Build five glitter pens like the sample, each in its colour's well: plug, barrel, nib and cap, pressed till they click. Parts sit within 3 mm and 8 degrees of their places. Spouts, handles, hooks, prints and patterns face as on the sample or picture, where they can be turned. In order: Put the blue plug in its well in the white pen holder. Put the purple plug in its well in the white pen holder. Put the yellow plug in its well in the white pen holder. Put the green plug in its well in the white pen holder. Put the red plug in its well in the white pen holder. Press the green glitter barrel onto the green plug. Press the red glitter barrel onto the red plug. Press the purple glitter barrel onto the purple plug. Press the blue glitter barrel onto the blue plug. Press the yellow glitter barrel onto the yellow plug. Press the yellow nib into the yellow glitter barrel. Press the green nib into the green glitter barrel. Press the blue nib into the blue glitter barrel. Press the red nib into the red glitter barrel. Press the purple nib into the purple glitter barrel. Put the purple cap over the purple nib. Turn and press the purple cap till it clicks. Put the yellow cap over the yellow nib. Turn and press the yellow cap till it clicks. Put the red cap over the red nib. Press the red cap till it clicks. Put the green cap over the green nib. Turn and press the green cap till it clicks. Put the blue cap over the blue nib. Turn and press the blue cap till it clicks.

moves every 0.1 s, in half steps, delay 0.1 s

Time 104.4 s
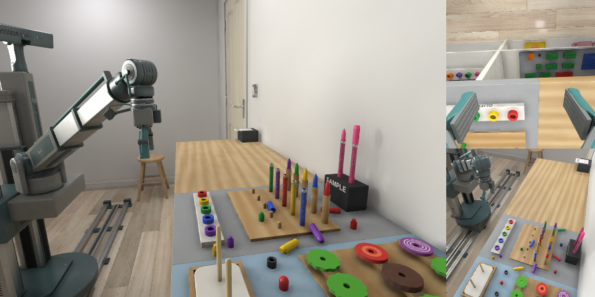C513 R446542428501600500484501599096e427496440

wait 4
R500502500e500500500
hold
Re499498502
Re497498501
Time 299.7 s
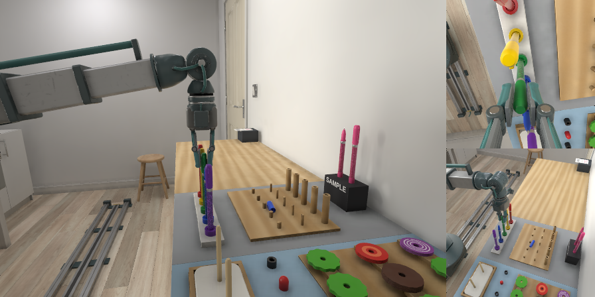C513 R489540402500600500600500503026e465488398

hold
R500498500
R500482500
R500460500
R504424500
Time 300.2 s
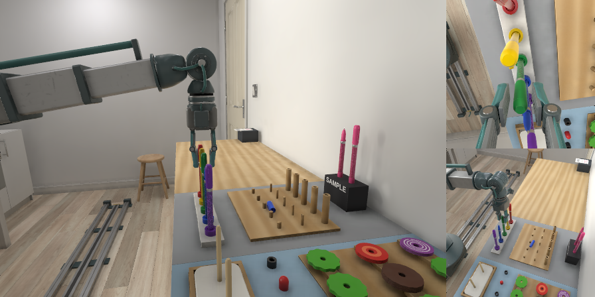C513 R489539402500600500600500503027e465486398

R515400502498500499500
R552414501496500500500
R592452503493500501500
R622504503490502501500
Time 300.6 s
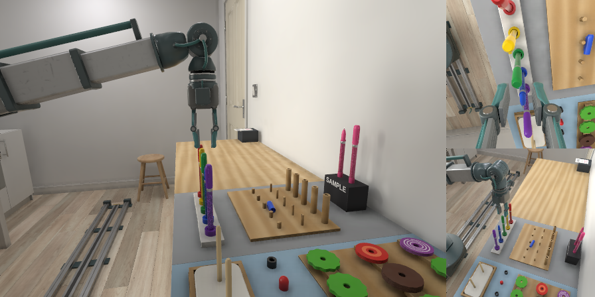C513 R493525402500600499600500503027e471473399

R629546503488502500500
R620576502487500499500
R608596503487500499500
R595610502487500499500
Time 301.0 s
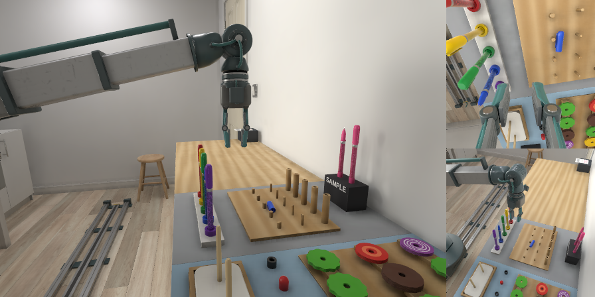C513 R514532402500600492600500502027e492482404

R582620500488500498500
R571626500489500499500
R559624501489500499500
R545604502
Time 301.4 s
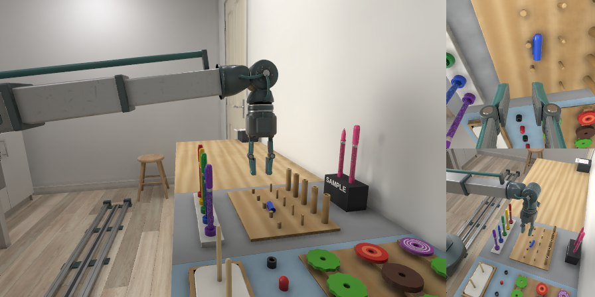C513 R528552402500599486600501502027e504500407

R530578500494500499500
R515544502
hold
hold
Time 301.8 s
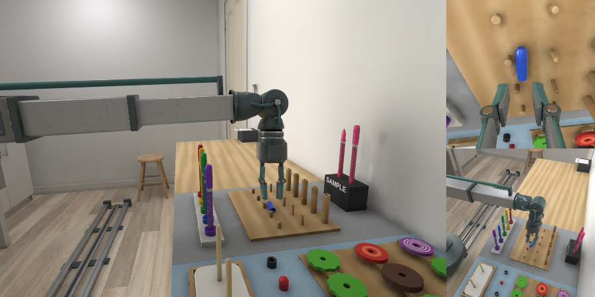C513 R533565403500598482600500502027e508509409

R500500500
hold
hold
R500512500
R501524498
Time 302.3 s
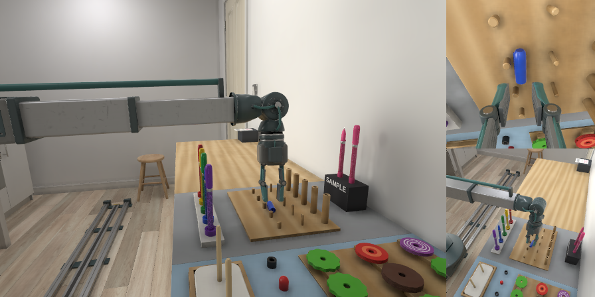C513 R533565403500598482600500502027e508509409

R501534498503502499500
R501536498
R498530499
R498522499500500500500
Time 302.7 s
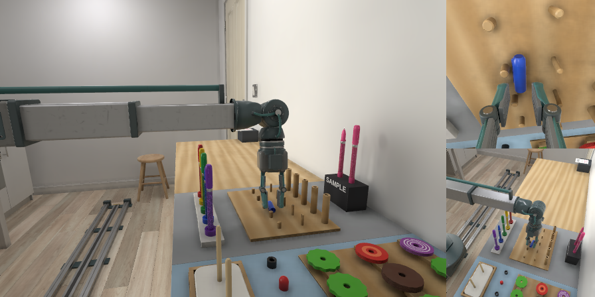C513 R533571402500599483600500501027e508514408

R500512500
R500506500500500500473
hold
hold
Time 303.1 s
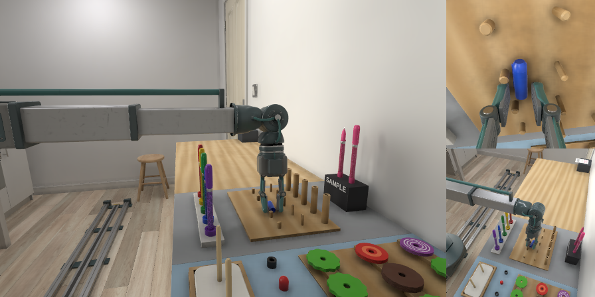C513 R533572402500599483600500501019e508516408

hold
hold
hold
R500498500
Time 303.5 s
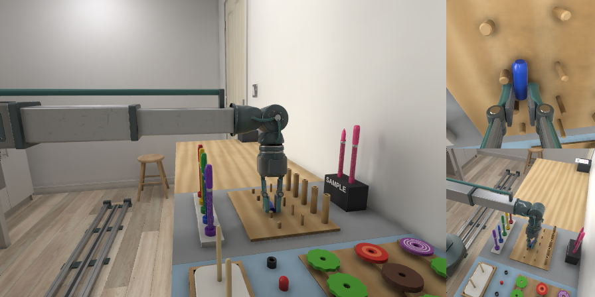C513 R533572402500599483600500501015e508516408

R500486500
R500470500
R500438500
R500410500504500497500
R491384500527500485500
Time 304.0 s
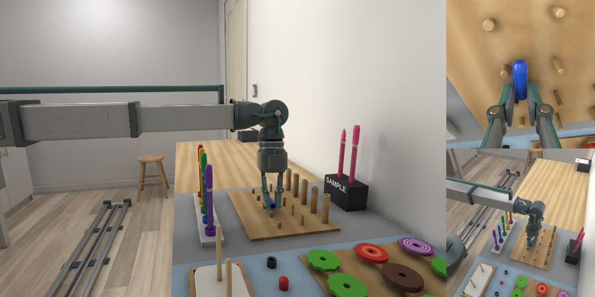C513 R533566402500599483600500501015e508508408

R481372497555502471500
R462382490575508459500
R449398485583514452500
R439420482582522451500
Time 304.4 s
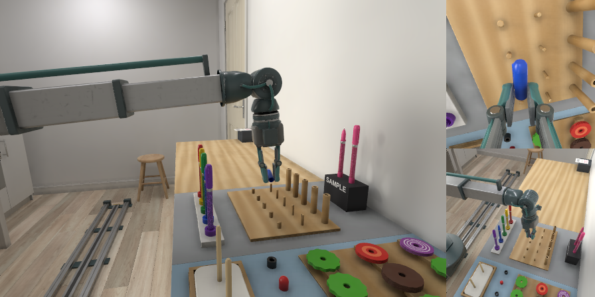C513 R529547402516598512599484496015e492493390

R431434480581528453500
R426448477579534457500
R421460473579538461500
R418470471578542466500
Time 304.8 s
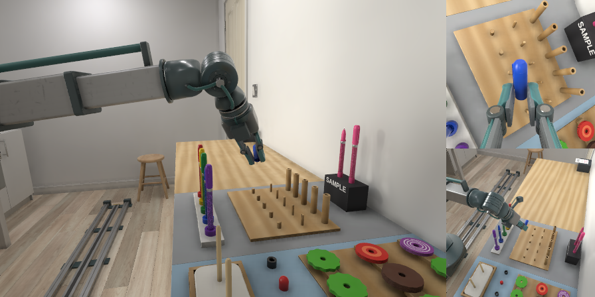C513 R518536399544576548589467470015e464497370

R414476466580546471500
R407486465582548477500
R404492463579550482500
R407504462571546487500
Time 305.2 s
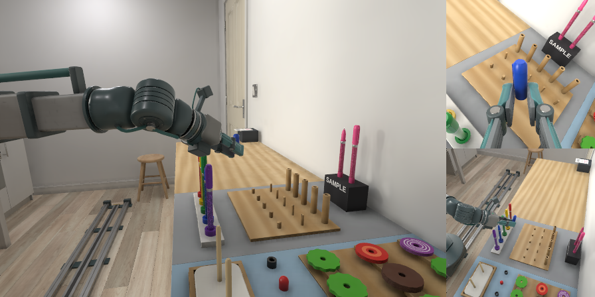C513 R503532393569541560571476434015e436511362

R415514467558538493500
R440520476540526497500
R462518486523516499500
R483512493512508500500
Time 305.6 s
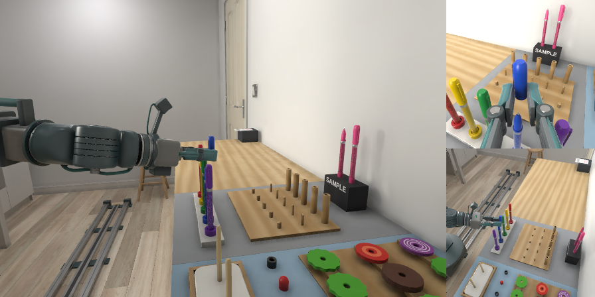C513 R490534388582519554555497417015e418522361

hold
hold
hold
hold
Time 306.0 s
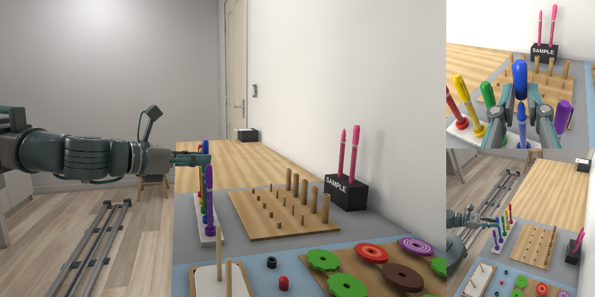C513 R489535387584517552553500415015e417523361

R501508503
R501516503
R501526503
R500532500
R500534500
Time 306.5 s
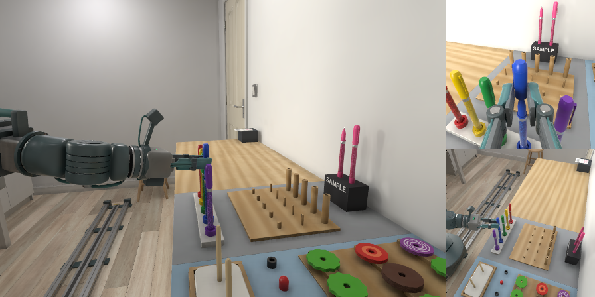C513 R489539388583517552553500415015e417526362

R500536500
R500530500
R500528500
R500520500
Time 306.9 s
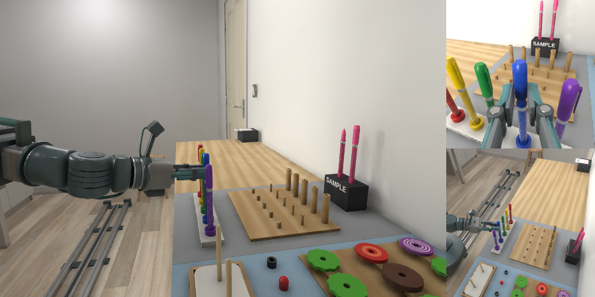C513 R489544388583517552553500415015e417530361

R500514500500500500515
hold
hold
hold
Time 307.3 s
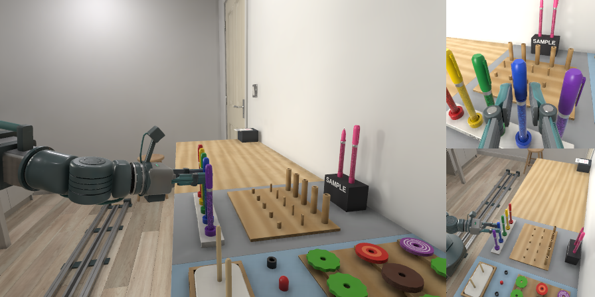C513 R489546388584517552553500415030e417531361

R500500500499500502500
R500498500497500505500
R498496499491500511500
R498494499486500522500
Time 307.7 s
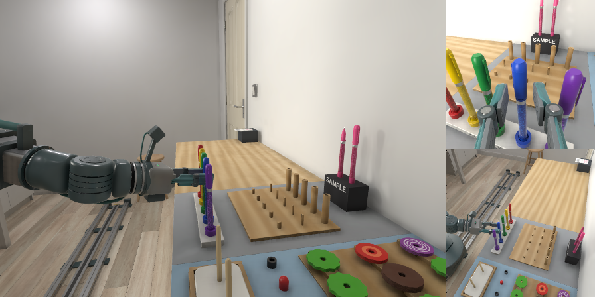C513 R489546388583520552553500415030e417530362

R497490498480500532500
R497490498475500541500
R498488499473500545500
R499488497469500547500
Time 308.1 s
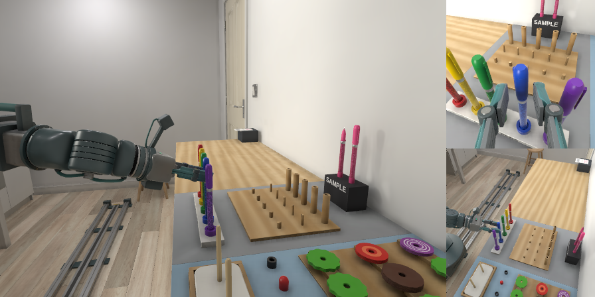C513 R488544388576543549554500416030e420518363

R501488498467500551500
R503488499461496554500
R505488498450488557500
R508486498433466555500
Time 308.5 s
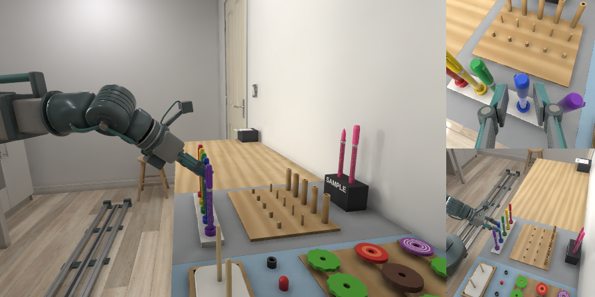C513 R489542388558572538556498417030e431503368

R512486500419440551500
R511488504418416553500
R512492507428408556500
R510494508446428552500
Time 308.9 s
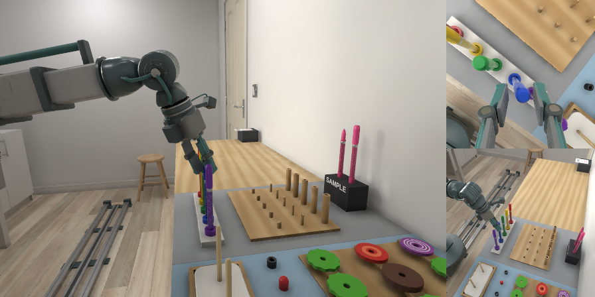C513 R490540388522597514585488449030e453489379

R505496507464454544500
R502498505480478528500
R501500503491490516470
R500502500497496505500
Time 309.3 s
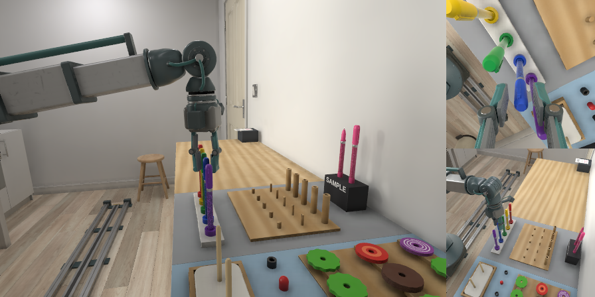C513 R491539389500600500595500468030e466487387

hold
hold
hold
R502500501
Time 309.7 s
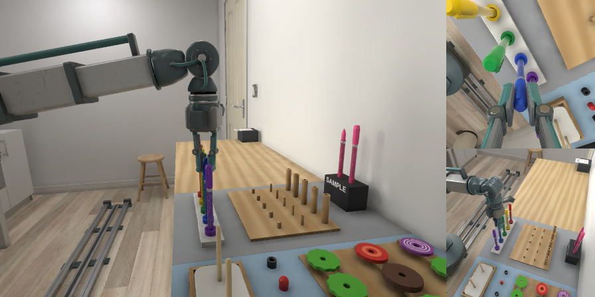C513 R491539389500600500595500469014e467487387

R502500501500498500500
R502500501500488500500
R500500500500470500500
R500500500500438500500
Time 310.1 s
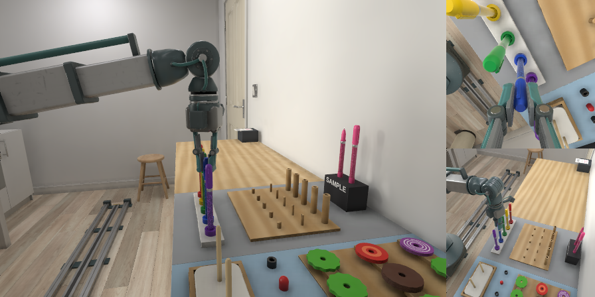C513 R491539389500600500597500475014e467487387

R500500500500408500500
R500500500500384500500
R500500500500370500500
R500500500500362500500
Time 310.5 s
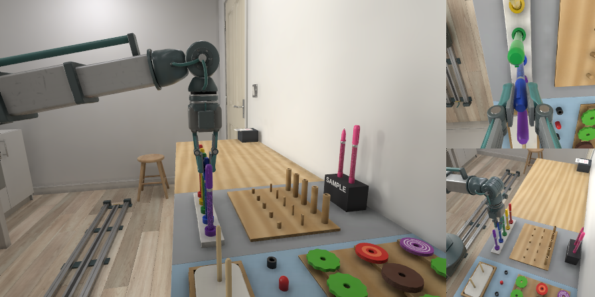C513 R491539389500600500595500533014e467487387

R500500500500360500500
R500500500500360500500
R500500500500360500500
R500500500500358500500
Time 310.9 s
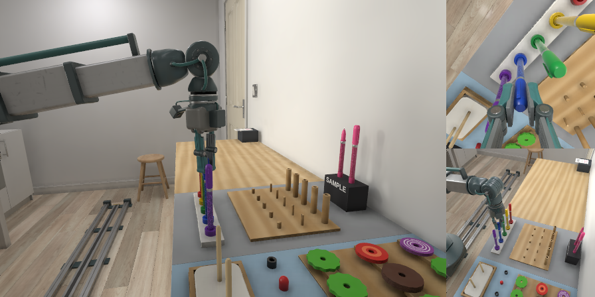C513 R491539389500600500542500591014e467487387

R500500500500358500500
R500500500500358500500
R500500500500358500500
R500500500500358500500
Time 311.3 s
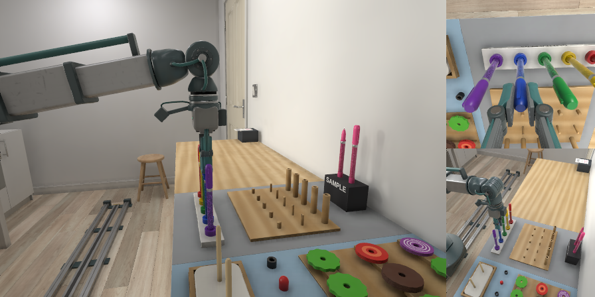C513 R491539389500600500463500593014e467487387

R500500500500360500500
R500500500500366500500
R500500500500376500500
R500500500500402500500
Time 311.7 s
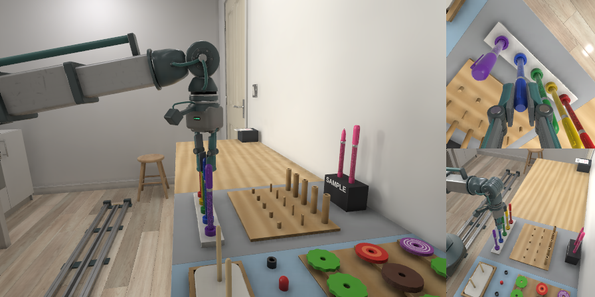C513 R491539389500600500409500541014e467487387

R500500500500430500500
R500500500500460500500
hold
hold
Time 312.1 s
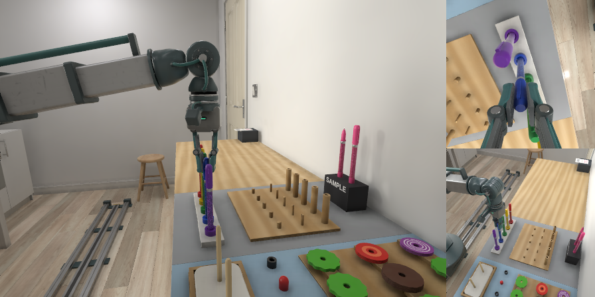C513 R491539389500600500401500510014e467487387

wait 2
R500508500
R500514500
R500522500
R500526500
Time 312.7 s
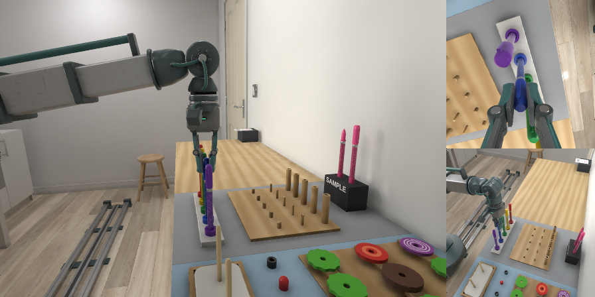C513 R491540389500600500400500510014e467487387

R500528500
R502526501
R502514501
R500502500
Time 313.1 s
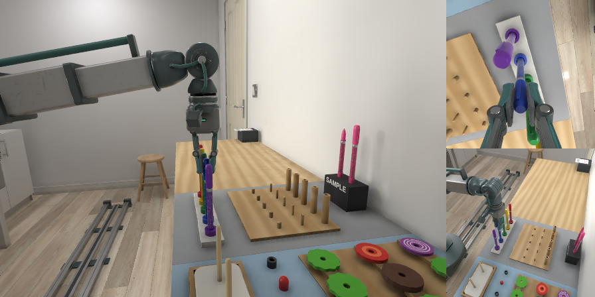C513 R491540389500600500400500510014e467488387

R500494500
R500490500
R500488500
hold
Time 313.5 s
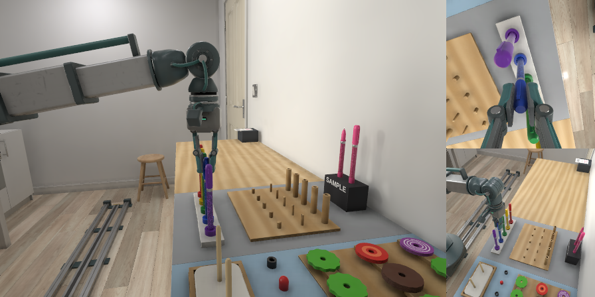C513 R491539389500600500400500510014e467486387

hold
hold
R500506500500496500500
R500510500500492500500
R500512500
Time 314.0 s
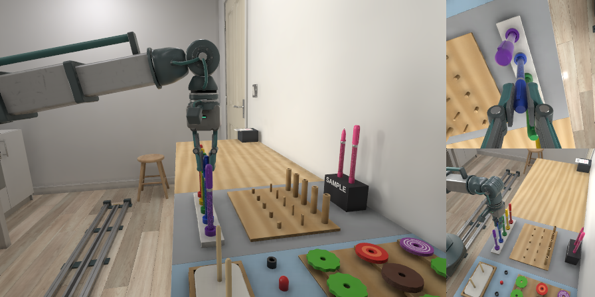C513 R491539389500600500400500509014e467487387

R500508500500496500513
hold
hold
hold
